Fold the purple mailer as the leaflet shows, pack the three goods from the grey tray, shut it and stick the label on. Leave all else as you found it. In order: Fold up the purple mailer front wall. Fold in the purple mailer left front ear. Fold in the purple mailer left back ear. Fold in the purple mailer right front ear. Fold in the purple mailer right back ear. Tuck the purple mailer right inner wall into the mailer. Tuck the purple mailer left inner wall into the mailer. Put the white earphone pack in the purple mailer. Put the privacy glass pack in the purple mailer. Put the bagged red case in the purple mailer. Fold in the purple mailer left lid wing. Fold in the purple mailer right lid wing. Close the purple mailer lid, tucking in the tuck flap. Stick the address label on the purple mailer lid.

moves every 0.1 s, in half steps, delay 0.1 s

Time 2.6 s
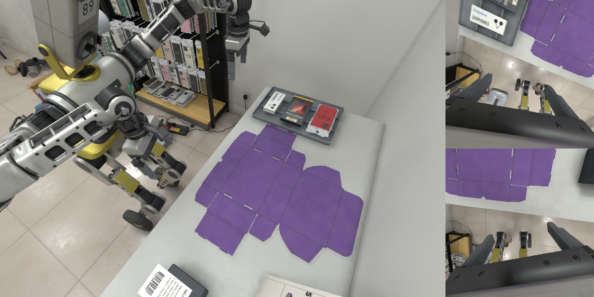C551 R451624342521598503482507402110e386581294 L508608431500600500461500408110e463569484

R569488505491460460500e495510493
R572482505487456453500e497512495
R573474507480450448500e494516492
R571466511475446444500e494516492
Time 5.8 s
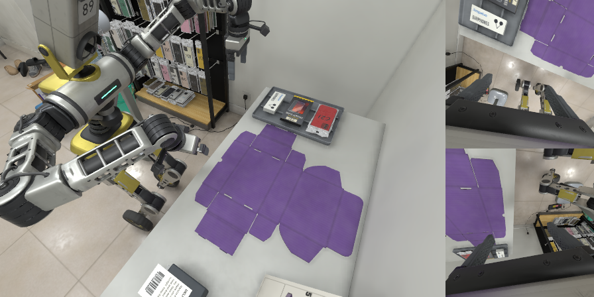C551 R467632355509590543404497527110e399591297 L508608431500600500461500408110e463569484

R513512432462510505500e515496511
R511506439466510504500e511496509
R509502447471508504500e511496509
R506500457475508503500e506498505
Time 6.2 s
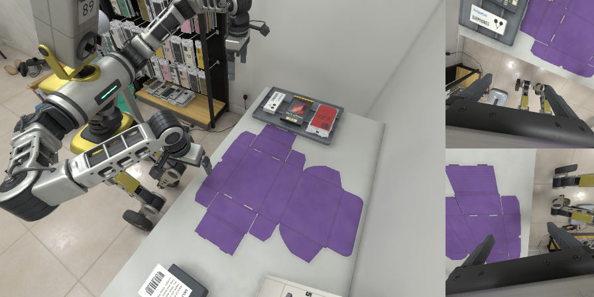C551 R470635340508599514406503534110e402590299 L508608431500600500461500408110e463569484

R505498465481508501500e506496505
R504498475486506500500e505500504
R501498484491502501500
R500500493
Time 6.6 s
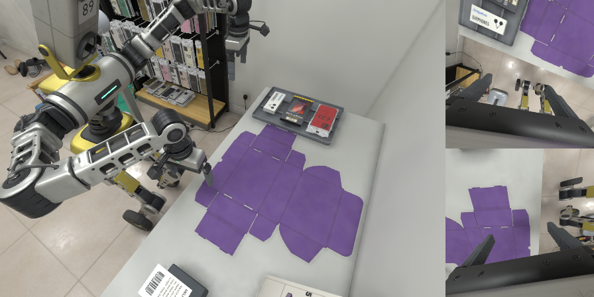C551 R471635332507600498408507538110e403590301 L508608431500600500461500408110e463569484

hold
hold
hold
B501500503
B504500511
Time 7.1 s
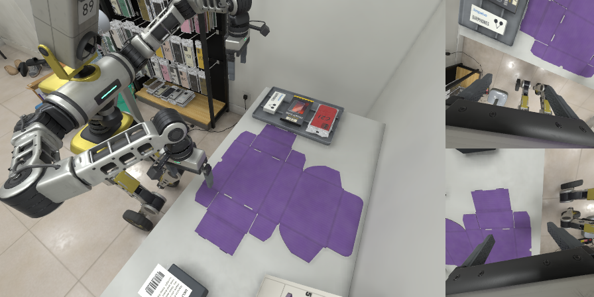C551 R471635331506600498408507538110e403590301 L508609431500600500461500408110e463569484

B508500522
L501500502 B513500534
R502500503 B517501545
L501500502 B520501555
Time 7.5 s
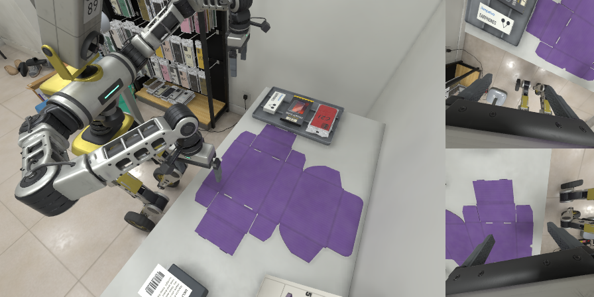C551 R479634336507600498406507533110e413590302 L510608438500600500467500406110e461569489

B523501563
L500500503 B525502570
B527502574
R501500502 B528502577
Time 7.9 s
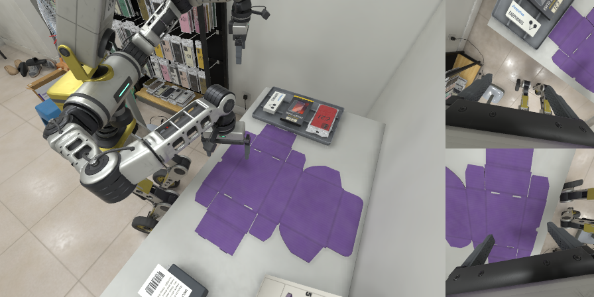C551 R501634355507600499401507515110e443590309 L513608461500600500485500401110e455569502

R501500502 B529502578
B528502577
B527502574
B525502569
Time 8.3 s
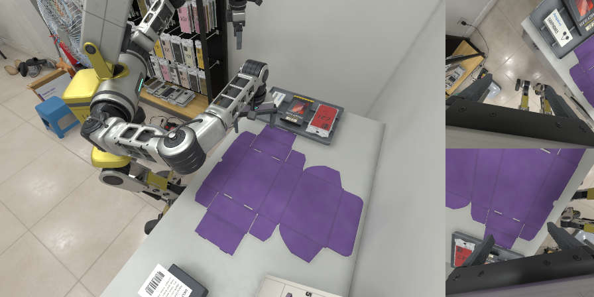C551 R525635388506600501401506488110e485590331 L509608493500600500511500401110e441569519

B523501563
B520501555
R499500498 B516501545
B512501534
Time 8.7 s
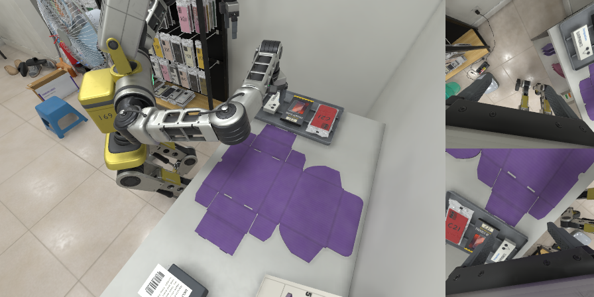C551 R537635414506600502405506471110e506590349 L502608514500600500529500404110e431569527

R500500497 L500500497 B508500523
B504500512
R499500496 B501500500
B500500488
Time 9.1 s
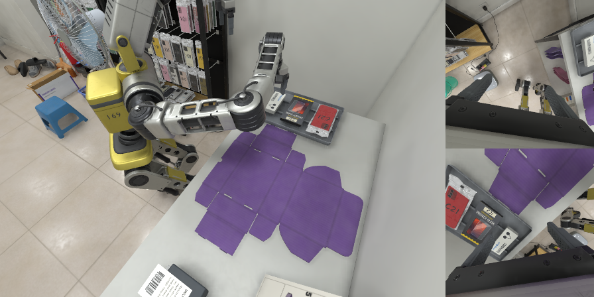C551 R539635422506600502407506465110e511590354 L499609520500600500535500406110e428569528

L502500499 B500500478
R502500499 L503500498 B500500468
B500500458
R500500497500502500500 B500500450
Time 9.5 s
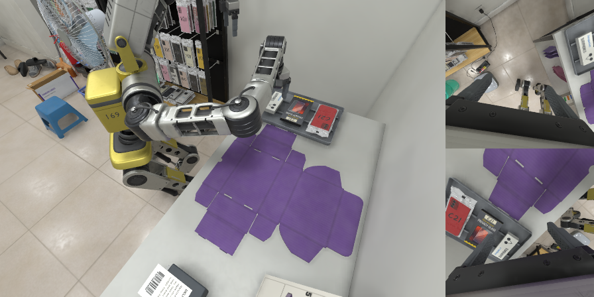C551 R539635414506600502405507471110e507590347 L505609515500600500529500404110e435569527

L502500499 B500500442
L502500499 B500500435
B500500430
B500500426
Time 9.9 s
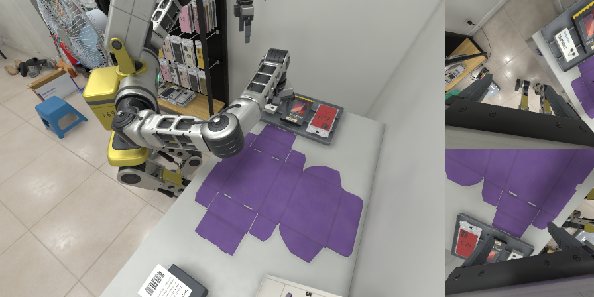C551 R537635388507600501401507491110e489590327 L523609493500600500510500400110e460569517

B500500422
R499500498 B500500420
B500500420
B500500421
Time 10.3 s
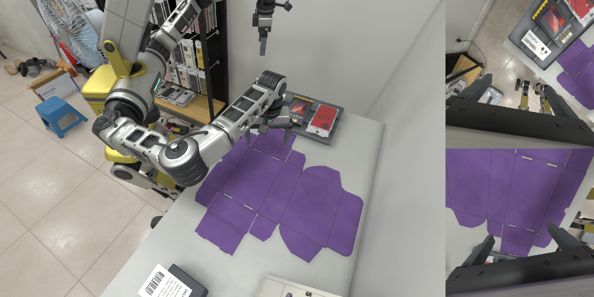C551 R528635362507600500401507512110e472590314 L537609468500600500489500401110e478569507

L500500500 B500500423
B500500427
B500500433
R501500502 B500500439
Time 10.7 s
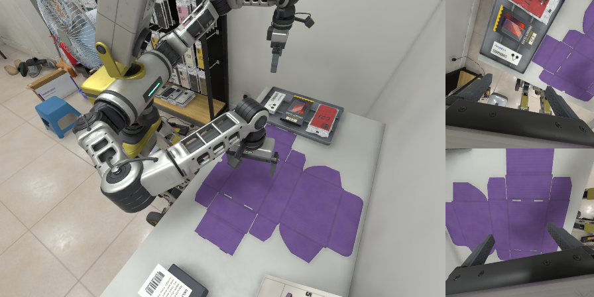C551 R513635336506600498406507534110e447590301 L546608437500600500466500406110e497569488

B500500446
B500500454
B500500463
R501500502 L500500503 B500500473
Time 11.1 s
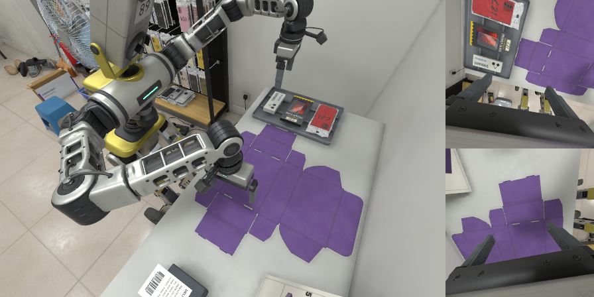C551 R499635319506600497413507549110e428590297 L548608413500600500451500413110e508569472

B500500483
R502500503 L501500504
hold
hold
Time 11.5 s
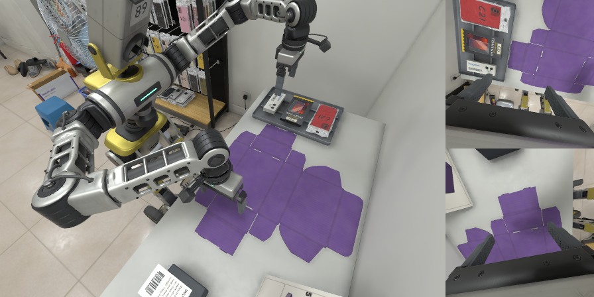C551 R493635315506600497416507554110e422590296 L547608406500600500446500416110e511569467

hold
hold
R520512515508500497500 L484516492500486500496
R543526533515498494496 L466534483497470500489
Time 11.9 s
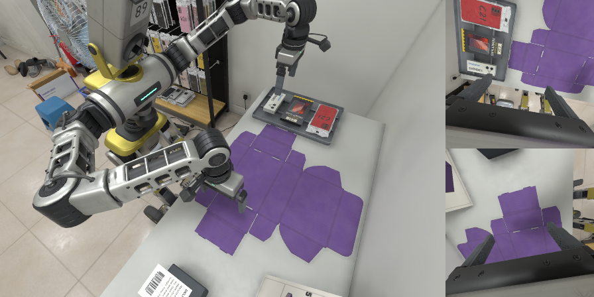C551 R494635315506600497416507554110e422590296 L547609406500600500447500415110e511569467

R563540548520498491500 L451548476497458500500
R575546557525498487500 L442556473497448500492
R578548562528498488500 L436560469497444500500
R580548561528498488496 L435562467497444500493e497492495
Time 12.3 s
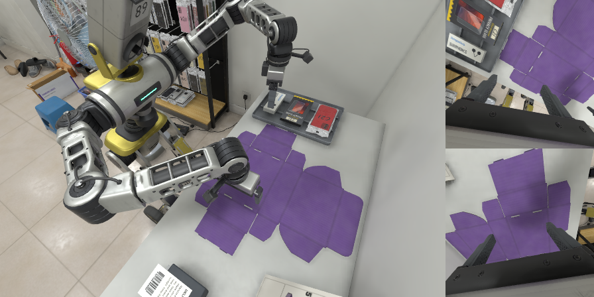C551 R508644326513598514416504554106e430596299 L536620401501600499479499402091e511570469

R581550563527498486500 L435562467496444501500e496488488
R577552561527498486500 L435560467496444501493
R569562552524498488500 L436560469497444500500
R557572543519500489500 L435562467497444500493
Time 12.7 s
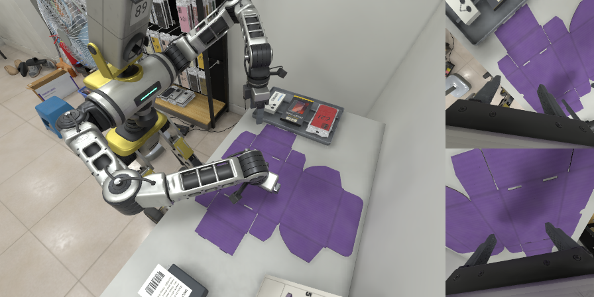C551 R525655339521592533415500553102e441606307 L522633394503600497520497402077e511568467

R536570526511500492500 L435560467496444501500
R515558511505500497500 L435560470496444501493e494484450
R504532502 L434562468496444501500e491482438
L436564469497444500494e492490430
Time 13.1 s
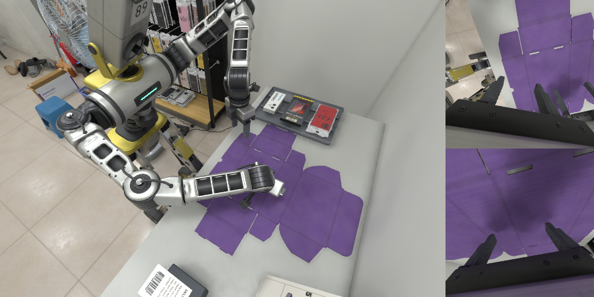C551 R531668344524588540415500553102e446616314 L508647387504600496558494419063e510565458

R500500500 L443574472497448500500e505516431
L452582473497454500500e508528428
L469578480497470500500
L488562489498486501500e511530463
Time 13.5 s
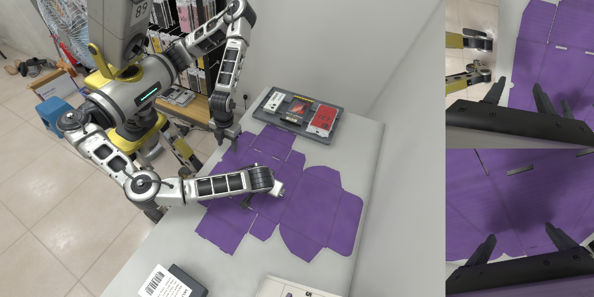C551 R531669344525588540415500553102e446617314 L496663381506600497583493444057e510567442

R500500500 L498536497498494501500e512526486
hold
hold
hold
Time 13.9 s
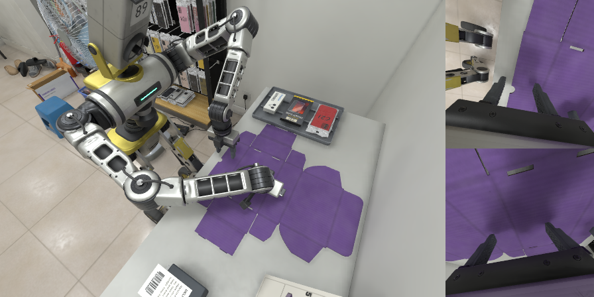C551 R531669344525588540415500553102e446617314 L495670380506600496585493448057e512572437

R500520500 L503508498e506512498
R500538500 L507518495e511526495
R500546500 L507524495e512528496
R500544500 L507522495e510526497
